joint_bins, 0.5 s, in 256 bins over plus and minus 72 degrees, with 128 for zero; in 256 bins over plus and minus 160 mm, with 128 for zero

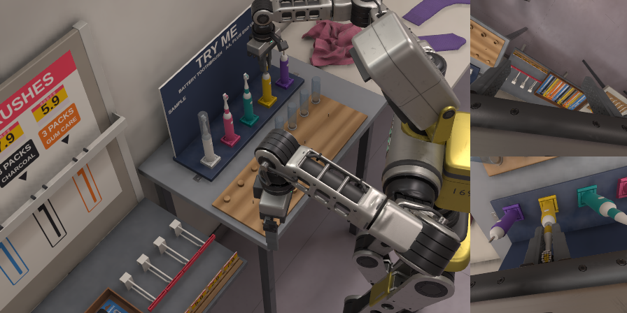R joints 90 56 -89 73 89 -91 39, 514 -390 174, 0 0 -100, 37 93 0, 12. L joints 11 138 16 100 143 -103 19, 292 341 476, 0 0 -100, 0 100 0, 110. Torso joints 426. Base. Camera 114 1000 1514, 23 -59 -77, -96 -27 -8

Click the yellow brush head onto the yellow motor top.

124 127 128 127 127 132 127 1 127 128 128 128 128 128 128 255 128 128 128 128
